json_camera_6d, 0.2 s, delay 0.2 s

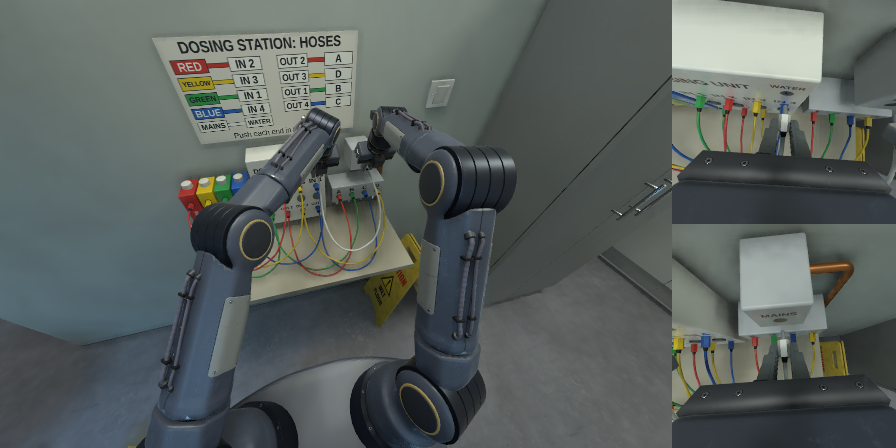R 105 -195 759, -12 24 96, 97 -18 17, 16. L -61 -164 723, -13 24 96, 97 -19 17, 16. Base. Camera 706, 0 -68 -73
{"right": {"position": [0.105, -0.195, 0.759], "rotation": [-0.215, -0.954, 0.206, 0.969, -0.183, 0.167], "gripper": 0.016}, "left": {"position": [-0.061, -0.164, 0.723], "rotation": [-0.221, -0.954, 0.205, 0.967, -0.186, 0.174], "gripper": 0.016}, "base": [0.000, 0.000, 0.000]}

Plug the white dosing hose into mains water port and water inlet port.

{"right": {"position": [0.102, -0.196, 0.761], "rotation": [-0.215, -0.954, 0.207, 0.969, -0.182, 0.167], "gripper": 0.000}, "left": {"position": [-0.062, -0.166, 0.726], "rotation": [-0.221, -0.953, 0.206, 0.967, -0.186, 0.174], "gripper": 0.000}, "base": [0.000, 0.000, 0.000]}
